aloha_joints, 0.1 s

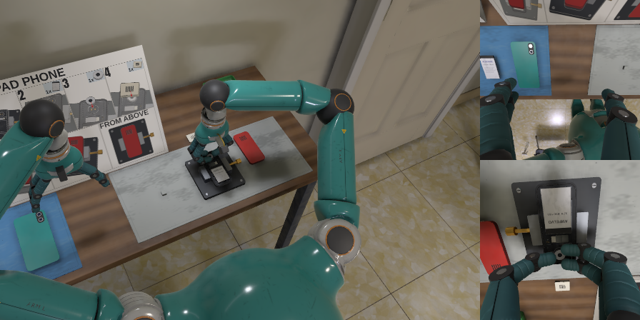R joints 146 61 -81 103 116 -95 -18, 478 -82 36, -1 1 -100, -5 100 1, 6, tips 0 -14 129, 12 9 131, -12 9 131. L joints 166 90 -87 105 -54 115 -34, 417 278 158, 0 0 -100, 0 -100 0, 126, tips 0 75 145, 12 -74 147, -12 -74 147. Torso joints 241. Base. Camera -165 240 1001, 50 -33 -80, -42 -90 10
[2.890, 1.577, -1.515, 1.839, -0.942, 2.006, -0.588, 1.00, 0.000, 0.075, 0.145, 0.012, -0.074, 0.147, -0.012, -0.074, 0.147, 2.554, 1.066, -1.419, 1.806, 2.019, -1.654, -0.313, 0.05, 0.000, -0.014, 0.129, 0.012, 0.009, 0.131, -0.012, 0.009, 0.131, 0.241, 0.000, 0.000, 0.000]

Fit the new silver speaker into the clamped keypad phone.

[2.890, 1.577, -1.515, 1.839, -0.942, 2.006, -0.589, 1.00, 0.000, 0.075, 0.145, 0.012, -0.074, 0.147, -0.012, -0.074, 0.147, 2.545, 1.068, -1.419, 1.813, 2.014, -1.646, -0.310, 0.00, 0.000, -0.011, 0.127, 0.012, 0.006, 0.130, -0.012, 0.007, 0.129, 0.241, 0.000, 0.000, 0.000]
